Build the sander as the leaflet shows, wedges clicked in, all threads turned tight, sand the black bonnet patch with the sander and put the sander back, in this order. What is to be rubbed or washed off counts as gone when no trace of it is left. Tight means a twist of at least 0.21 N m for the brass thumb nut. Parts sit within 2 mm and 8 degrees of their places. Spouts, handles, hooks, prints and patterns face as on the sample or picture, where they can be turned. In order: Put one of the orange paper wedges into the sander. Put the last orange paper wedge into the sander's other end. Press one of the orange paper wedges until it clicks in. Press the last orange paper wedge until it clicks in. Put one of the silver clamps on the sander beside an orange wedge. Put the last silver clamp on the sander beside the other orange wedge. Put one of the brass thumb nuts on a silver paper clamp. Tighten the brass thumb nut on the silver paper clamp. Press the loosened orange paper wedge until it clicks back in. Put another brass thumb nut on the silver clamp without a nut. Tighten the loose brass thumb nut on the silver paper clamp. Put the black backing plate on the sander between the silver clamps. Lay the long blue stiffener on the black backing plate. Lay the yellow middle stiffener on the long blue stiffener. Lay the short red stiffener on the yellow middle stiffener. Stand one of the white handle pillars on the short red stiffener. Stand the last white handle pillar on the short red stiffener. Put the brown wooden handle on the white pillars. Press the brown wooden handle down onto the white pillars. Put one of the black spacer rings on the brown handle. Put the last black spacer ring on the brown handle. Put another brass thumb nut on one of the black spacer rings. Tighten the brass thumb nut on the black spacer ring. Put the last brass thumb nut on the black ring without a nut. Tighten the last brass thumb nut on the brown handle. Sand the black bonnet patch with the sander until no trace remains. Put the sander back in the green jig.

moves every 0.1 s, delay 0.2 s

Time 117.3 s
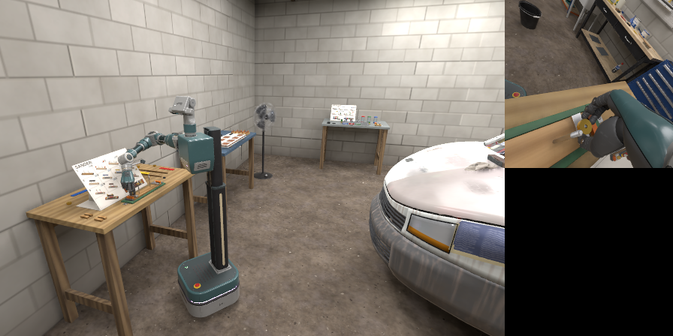C519 R309681648500600501544501410024t514527624i525567626m506566625r490541556l478542551e317616744

R502499498500441500500i499501500r500499506l501498505
R502500499500441500500r500499505l500499504e479504451
R502500500500441500500t501499500m501501500l500499503
R502499500500441501500r500500502l500500502
R502500500500441501500r500500502e489498458
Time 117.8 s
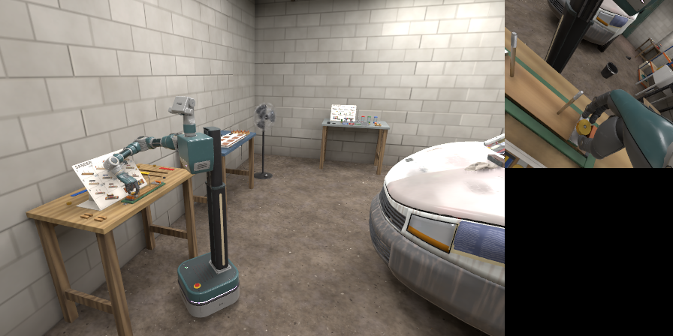C519 R310681647500600500599500488029t514525624i524569626m506568625r490540561l478540555e305619723

R502500500501457501500r500500502l501500502
R501500500501479500500r500500502
Rr500500502l500500502
Rr500500502
R501500500500500501500
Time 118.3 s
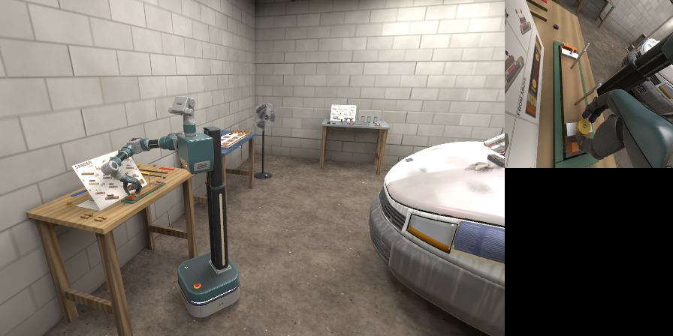C519 R310680647500600500578500562030t515524624i524570626m507569625r490540564l479540557e301619707

Rl501499501
R502499499
Rt500504500i500494499m500496500
Rt500505500m500495500
R502499499i500494500m500495500
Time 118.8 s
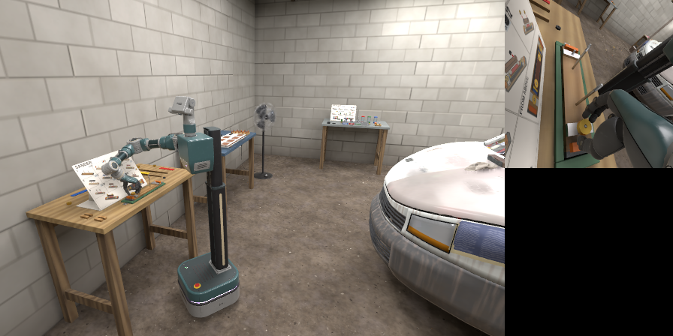C519 R310681647500600500578500563030t515524624i524570626m507569625r490540566l479539559e301619707

R502499499500501500500t500504500i499500500m500495500
Rt500499500m500495500
Rm500495500
R501500500500507501500t500507498i500494499m499498499
R500500500500528501500t501515496i499491498m499495497r500500497l500500498
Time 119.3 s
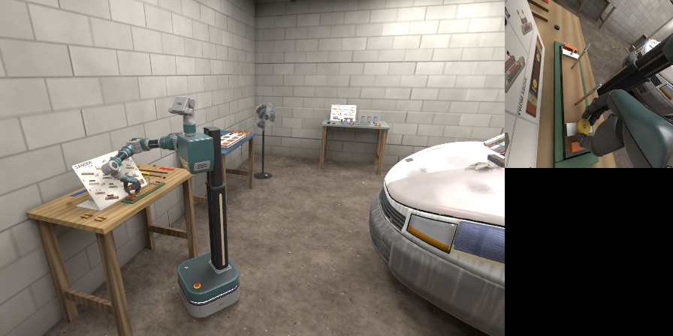C519 R310680647500600500578500562022t515528625i524566626m507563626r490540566l479539560e301619706

R499500500500547500500t501516496i499491498m499494497l501500497
R499499500500557500500t502515496m500494497r500500497e511500541
R500499500500559500500t503516495i499490497m500493496r500500497l501500497
R501499501500559500500t504518494i498489497m500491496r500500497
R501499501500559500500t504520493r500500497l500500498e522493550
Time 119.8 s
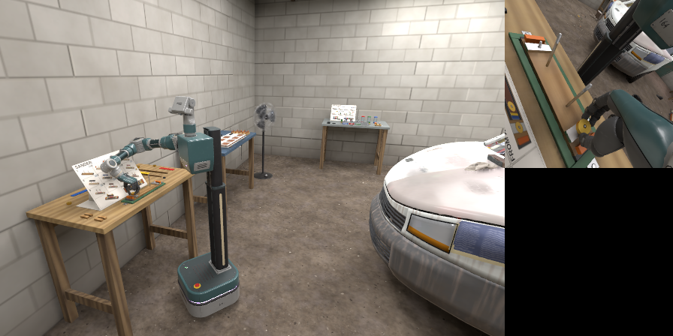C519 R310681647500600500599500514018t514530624i524564625m506561625r490540563l479539557e303619717

R502499501500559500500r500500497l500500498
R502499501500558501500t505520494l500500498
R502499502500556501500i498488496r500501498l500501498
R502499502499551500500
R503499501499534500500
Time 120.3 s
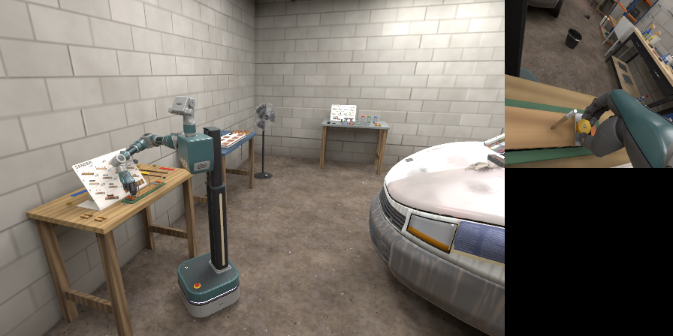C519 R309681648500600501564501423018t514530624i523564626m506561625r490540559l479539553e314617740

Rr499501499l500501499
hold
hold
Rr500501499l500501499
hold
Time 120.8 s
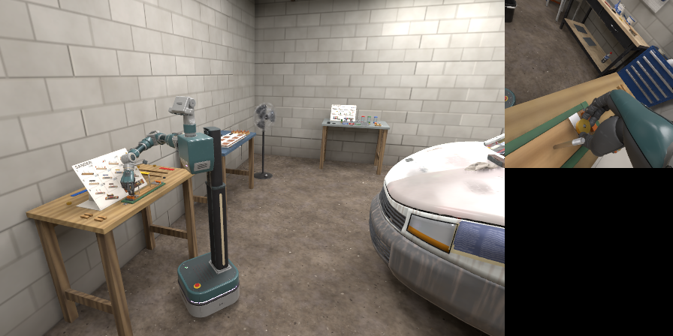C519 R309680648500600500521500402017t515531624i523565626m506561625r490541557l478541552e320615748

Rt503515495i499489497m500493497
Rt501506499i500496499m500497499
Rt500499500i500501500m500501500r500499501l500499501
Rt500499500i499501500m500501500
R502500500500497500500t500499500i499502500m500502500
R501500499500482500500t500498500i500502500m500502500
R501500499500463500500t500496500i500504500m500505500r500500501
R501499498500450500500m500506500r500499503l501499504e477505469
R502499498500444500500r500499506l501499503
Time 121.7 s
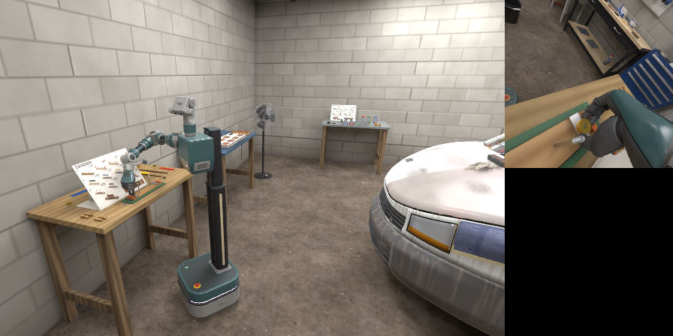C519 R309681648500600500529500404023t514528624i523568626m506565625r490541557l478541552e320615747

R502499497499442500500t501499500i500499500m500501500
R502500498499441500500r500500502l501499503e475505451
R502499499500441501500r500500502
R502499499500440501500r500500502
R502500499500440501500r500500502l500500502
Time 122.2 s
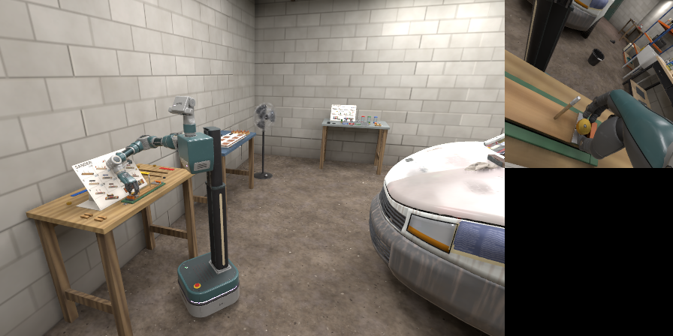C519 R310681647500600499594500466030t515525624i523570626m506570625r490540563l479539555e308619728

R502500500500441501500e489499458
R501500500501455501500r500501501
R501499500501477501500l500500501
hold
hold
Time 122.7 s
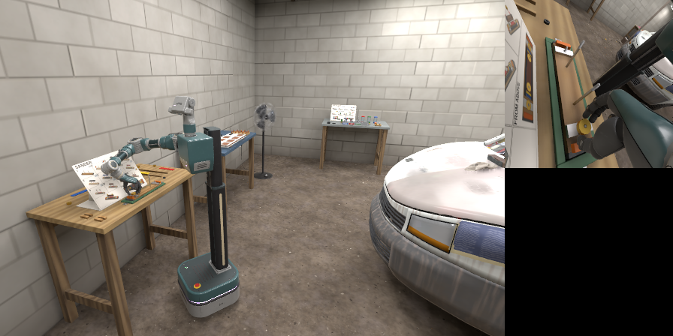C519 R310680647500600499581500558030t515525624i523570626m506569625r490540565l479539559e301619708

hold
R502500500t500503500i500495500m500497500
R503501500t500505500i500493500m500495500
R503501501500501500500i500493499m500495500
Rt500504500i500499499m500495500
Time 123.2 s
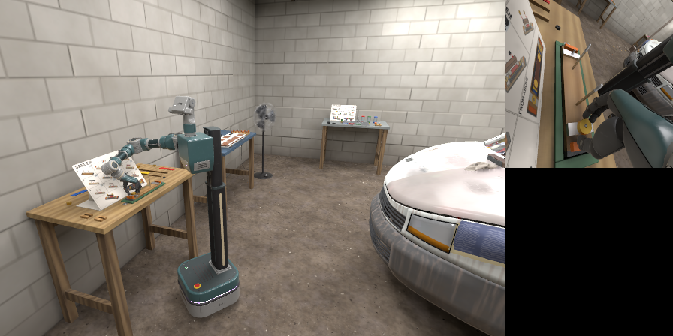C519 R310680647500600500578500563028t515525624i523568626m506569625r490540566l479539559e301619707

R501500500500501500500t500501500i500498500m500499500
R501500499500504500500t501509498i500494499m500497499r500500499l500500499
R501500499500523500500t501515496i499490498m500494497r500500497l501500497
R501500499500544500500t501516495m500493497e507501530
R500499500500556500500t501514496i498491497r500500497l501501497
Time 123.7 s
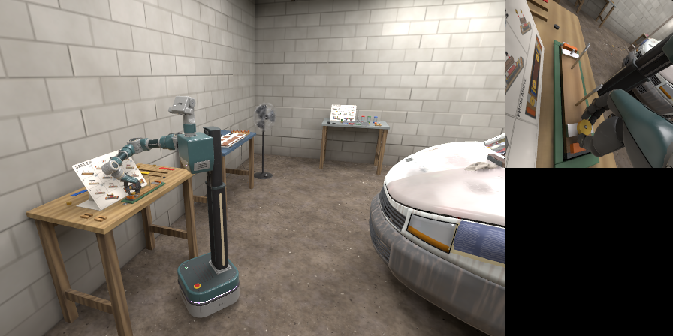C519 R310681648500600500580500561022t515528625i524564626m506564626r490541566l479539559e301619707

R500499500500559500500t502514496r500500497l501501497
R500499500500559500500t503515496i498491497r500500497e518497548
R501499501500559500500t503517495i498490497m499492497r500500497l500500498
R501499501500558500500t504519494i498489496m499491496r500500497l500500498
R501500501500558500500t504520493i498488496
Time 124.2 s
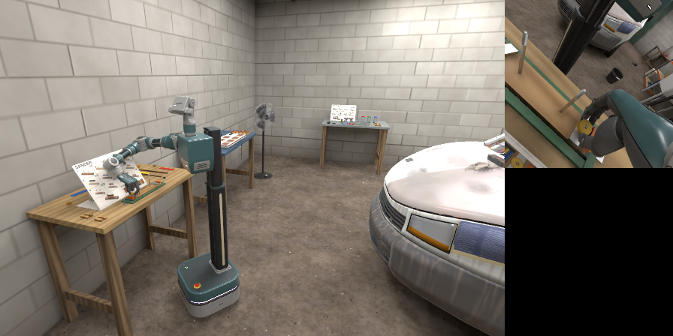C519 R310681648500600500597500477019t514529624i524563626m506564625r490540561l480540554e307619726

R501500501500556501500m500491496r500501498l500501499
R502499501500553501500l500501499
R502499500500537500500
R502499500500518500500i497488496r499501499l500501499
Rt505519494
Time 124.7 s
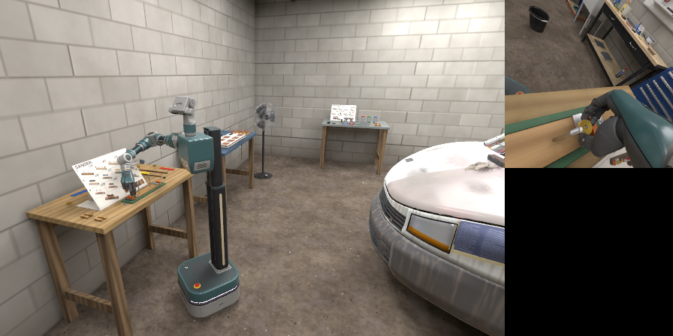C519 R309681648500600500535500406018t514530624i525563625m505563625r491541557l479540552e319616746

Rt505513497i498491498m500494498r499501499
Rt505513496i498491497r500501499
hold
Rt504515496i498490497
Rt503514496
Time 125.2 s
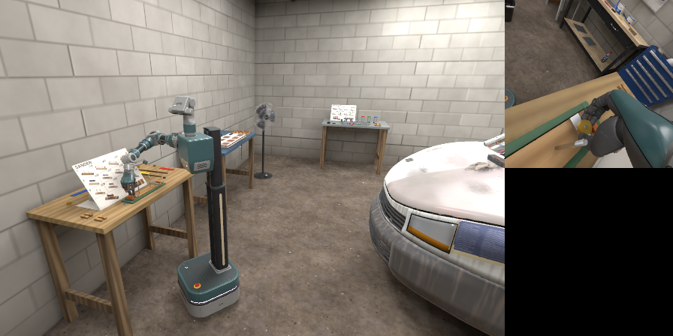C519 R309681648500600500520500402019t515529624i524564626m506563625r490542556l478541551e321615749

Rt501506499i499496499m500497499
R502499500500499500500t500499500i499500500m500501500
Rt500499500i500501500
R502500500500499500500t500498500i500502500m500501500
R501500500500486500500t500498500i500502500m500502500e494499493
R501500499500466500500t500497500i500503500m500503500
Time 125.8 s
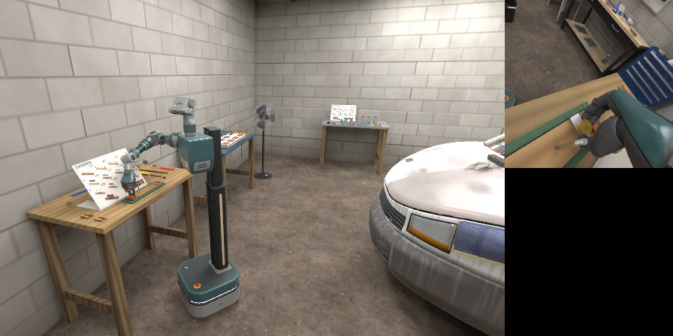C519 R310681648500600500521500402023t515528624i524566626m505565625r490542556l478541551e321615749

R501499498500451500500m500503500
R502499498500445500500r500500501
R502499498499442500500i500501500r500498503l501498503e474505458
R502499498499441500500r500498506l500498505
R502499498500441500500i499500499m501500499r500499504
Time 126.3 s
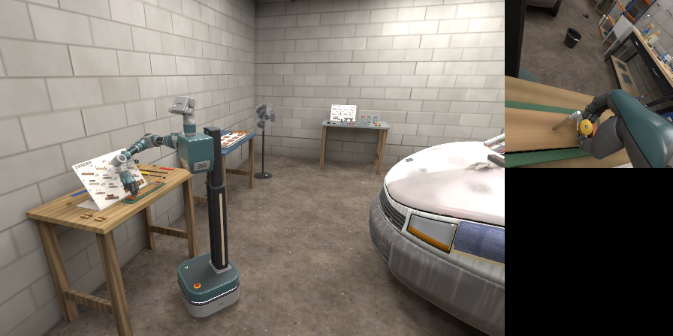C519 R310681648500600500577500437029t515525624i524569626m505569626r490542557l478541551e313617738

R502500499500441501500r500500502
R502500500500441501500m501500500r500500502l500500502e485501455
R502500500500441501500
R502500500501451501500r500500502l501500502
R501500500501472501500r500500502l501500502
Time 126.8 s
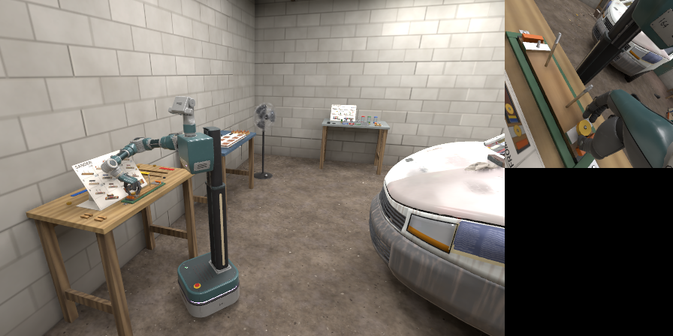C519 R310681648500600499595500532030t515525624i524569625m506570625r490541562l478539557e303619716

Rr500500502
Rr500500502l500500502
Rl500500501
R502500499500500500500t500502500i500499500m500498500
R501499499t500504500i500496500m500495500e499495498
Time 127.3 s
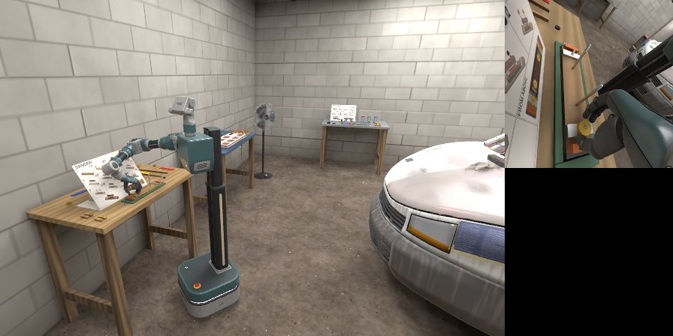C519 R310681648500600500578500563030t515525624i524569625m507570625r490540566l479539559e301619707

R501499499t500504500m500495500e500497501
R500499499t500504500i500496500m500495500e500498501
R501500499500501500500t500499500i500496500m500495500
Rt500499500i500501500m500495500
R501500500500503501500t501507498i500498499m500498498
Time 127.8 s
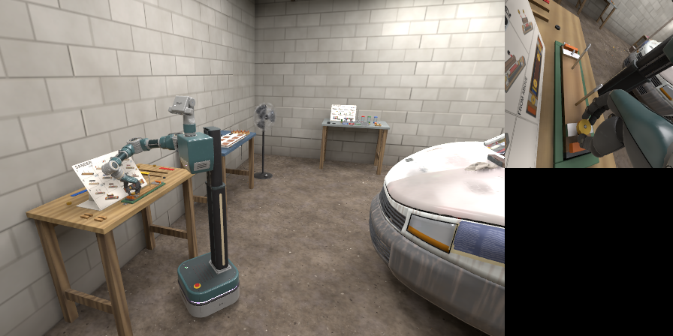C519 R310681647500600500578500563022t515528624i524565625m507564625r490541566l479539560e301618707

R500500500500520501500t502516496i499494498m499494497r500500497l500500497
R500500500500541500500t502516496i499493498m499493497l501500497
R500499501500555500500t502513496r500500497e510501539
R501499501500558500500t502515496i499492498m500492497r500500497l501501498
R501499500500558500500t503517495i499491498m500491496l501500498
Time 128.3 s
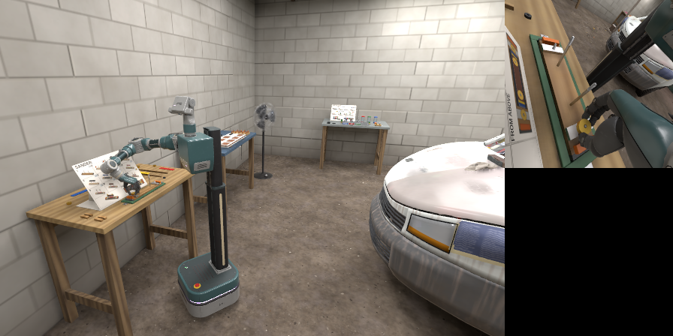C519 R310681647500600500595500531019t514530624i524565625m506562625r490540563l479539557e302619711

R501499500500557500500t503519494i498490497r500500497l500500498e520497547
R501499501500557500500r500500497l500500498
R501500501500557500500l500500498
R501500501500556500500r500501497l500501498
R502500501500554500500e525488536
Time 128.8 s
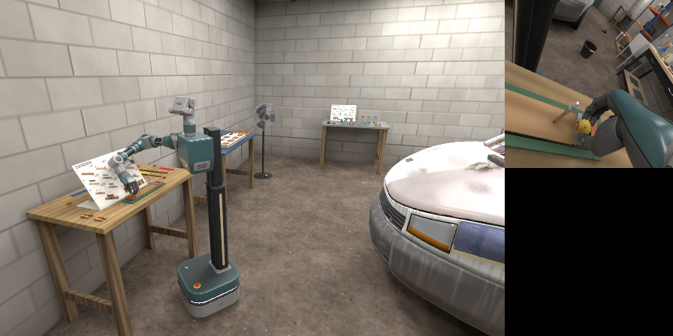C519 R309681648500600501578501438018t514530624i523564625m506562625r490540559l479540554e310618733

R502499501499539500500
R502499500499519500500r499501499l500501499
hold
hold
R502499500t503517495i499491498m500492497r500501499
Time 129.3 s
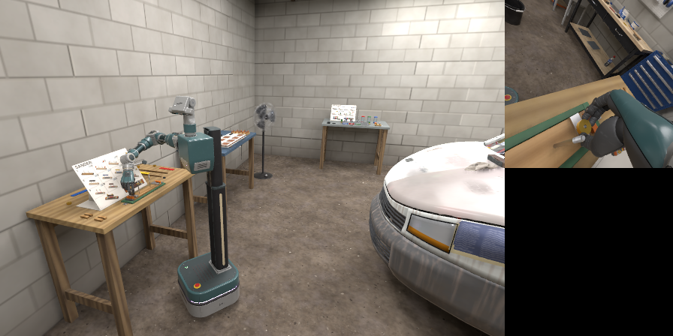C519 R309681648500600500526500403018t514530624i523564625m506562625r490542556l478541552e320614747

Rt501508498i500496499m500496499
R502500500500499501500t500499500i499500500m499500500r500499500
R502500500500496501500t500499500i500501500m500501500r500499501
R502500500500479500500t500499500i500502500m500502500
R501500499500461500500t500498500i500502500m500502500
R501500498500448500500t500497500i500502500m500502500
R502499498500444500500i500502499m500502499
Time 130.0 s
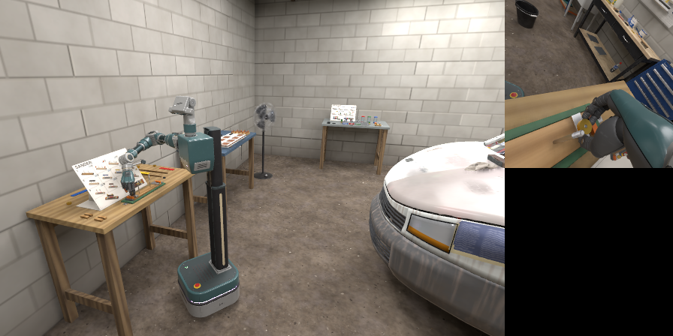C519 R309681648500600500543500409023t514528624i524567625m506565625r490541557l478541551e319615746

R503499499500443500500e475505456
R503499499500443500500i500499500m500503500r500500502l500499502
R502499499500442501500t501499500i500499500r500498503l500499503
R502500499500442501500i500500501r500499505e483501453
R501500499500443501500l501498503
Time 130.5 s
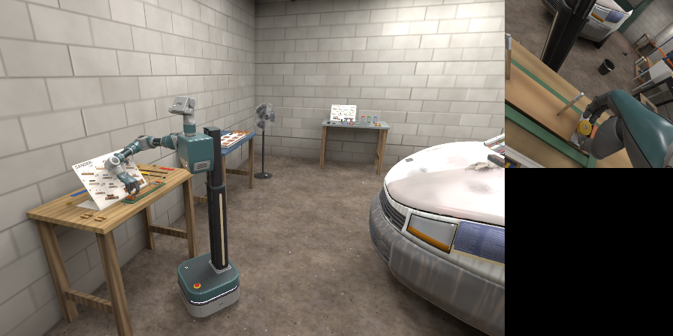C519 R310681648500600500598500483028t514525624i524569625m506568625r490541558l478541553e307618727

R501500500500444501500r500499503l501498503
R501499500500460501500r500500502l501499503
Rr500500502
R501500500501496501500r500500502l500500502
Rr500500502
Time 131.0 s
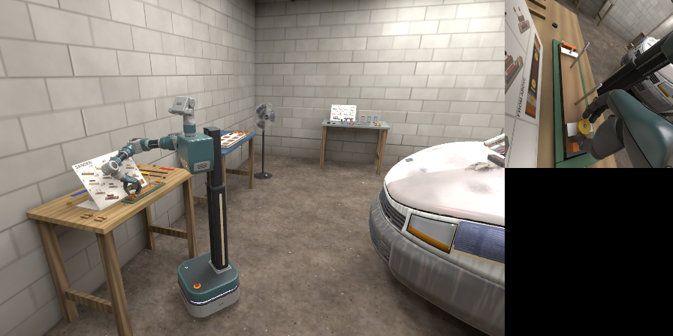C519 R310681647500600499578500562029t515525624i524569626m506569625r490540563l479539557e301619707

R502500499500500500500
Rt500503500i500494499m500496500l500500501
R501499500500501500500t500504500
R501500501i500495500m500495500
R501500500500501500500t500499500i500501500m500495500
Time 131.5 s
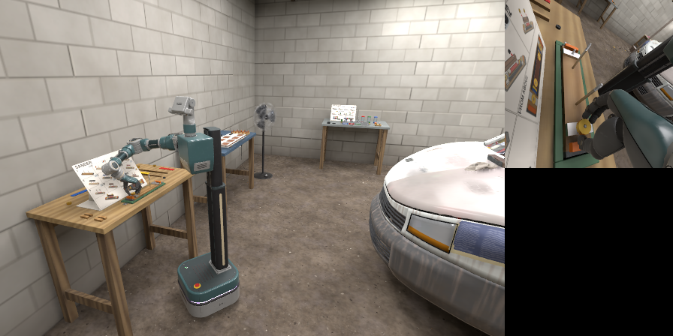C519 R310681647500600500578500563026t515526624i524567625m506567625r490540566l478539559e301619707

R501500500500501500500m500495500
Rt501506499i499496499m500499499
R500500500500509500500t502514497i499492498m500496497r500500498l501501498
R500500500500530500500t501510498i499494499m500497498r500500497e504499519
R500499500500549500500t501510498i499494499m500495499r500500497l501501497
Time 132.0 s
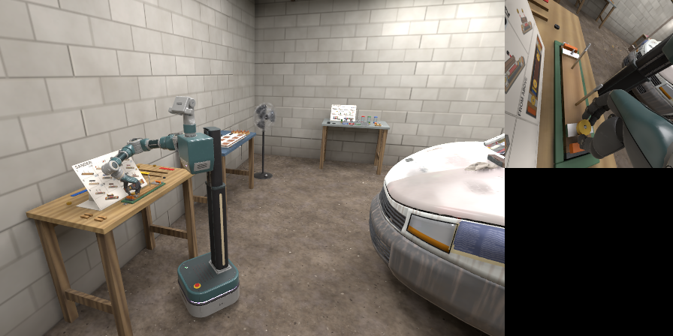C519 R310681647500600500579500561022t515527624i524565625m506563625r490540566l478539559e301619707

R500499500500558500500t502511497i499492498m500495498r500500497
R501499500500559500500t503513496i499491497m500493497r500500497l500500498e515498545
R501499500501559500500t504516495i498490497m500493497r500500497l500500498
R501499501501559500500t504518495i498490497m500492497r500500497l500500498
R501499501500559500500t504519494r500501497l500501498
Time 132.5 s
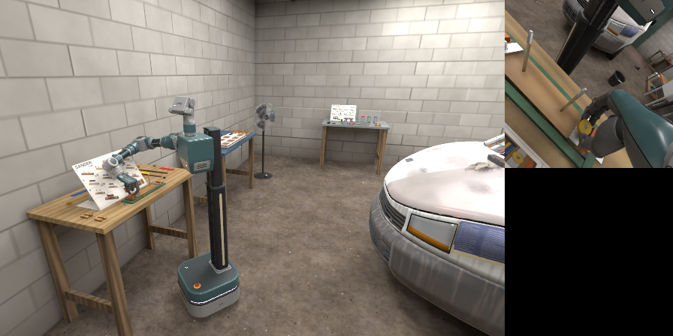C519 R309681648500600500598500481019t513529624i524564625m506562625r490540561l479540555e305619722

R501500502500558500500i498489497l500501498
R501500502500555500500r500501498l500501498
R502500501500550500500
R502499501500532500500
Rt505517494i498488496r499501499l500501499e506495508
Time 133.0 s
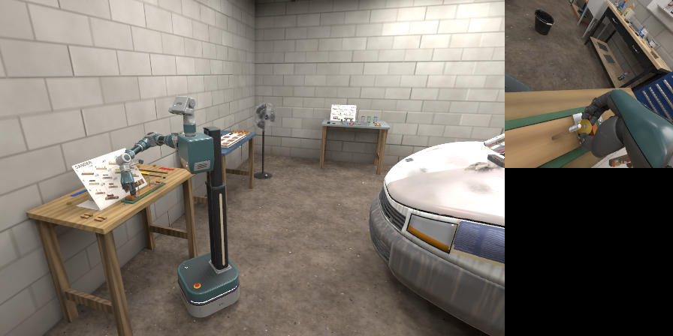C519 R309681648501600500539500408019t513530623i524565626m506563625r490541557l478541552e317616744

R502500500500502501500
hold
Rt504515496i498490497m500493497r500502499
R502499500500500500500t504516496
Rt504518494i498488496m499492496r500501500
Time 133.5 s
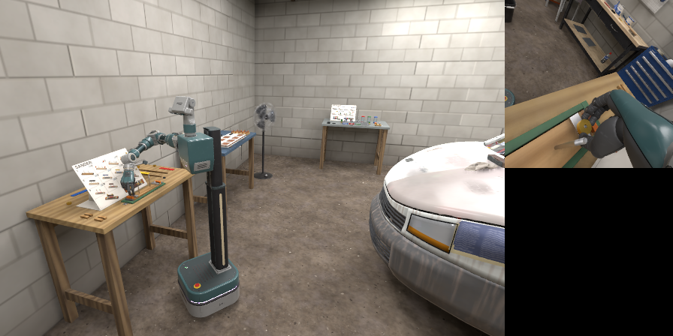C519 R309681648500600499520499402019t514530623i524565625m506563625r490542556l478542551e321614749

hold
Rt502509498i499494499m500496499
R502499500t500499500i499500500m501500500
R502499500501499500500i500501500m501501500
Rt500498500i500501500m500502500
R502500500500489500500t500498500i500502500m500502500
